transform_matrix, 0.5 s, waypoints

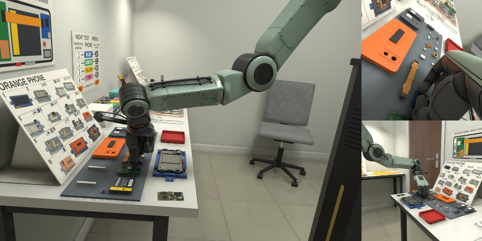R 324 489 12, 0 0 -100, 81 -59 0, 0, tips 22 44 128, 25 68 131, 8 52 83, -13 48 74. Base. Camera -387 771 376, 82 -50 -27, -50 -86 8
matrix: 0.585 0.811 -0.003 0.324 0.811 -0.585 -0.004 0.489 -0.005 0.000 -1.000 0.012; gripper: 0.000; thumb: 0.022 0.044 0.128; index: 0.025 0.068 0.131; middle: 0.008 0.052 0.083; ring: -0.013 0.048 0.074
base: 0.000 0.000 0.000

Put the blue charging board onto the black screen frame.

matrix: 0.585 0.811 -0.003 0.326 0.811 -0.585 -0.004 0.481 -0.005 0.000 -1.000 0.023; thumb: 0.022 0.048 0.127; index: 0.025 0.064 0.128; middle: 0.008 0.052 0.077; ring: -0.013 0.050 0.069
